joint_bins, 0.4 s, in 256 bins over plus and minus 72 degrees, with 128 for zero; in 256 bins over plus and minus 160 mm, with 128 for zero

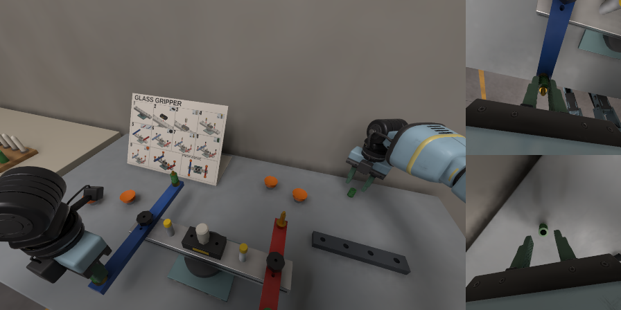R joints 105 36 -87 40 -93 83 -126, 644 -428 61, 0 1 -100, -76 -65 0, 41. L joints 112 67 -90 138 89 -90 53, 339 267 136, -1 1 -100, -31 -95 -1, 18. Torso joints 435. Base. Camera 185 0 539, 79 0 -61, 0 -100 0

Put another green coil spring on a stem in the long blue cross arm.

125 126 128 125 128 125 126 94 128 128 128 128 128 128 128 3 128 128 128 128
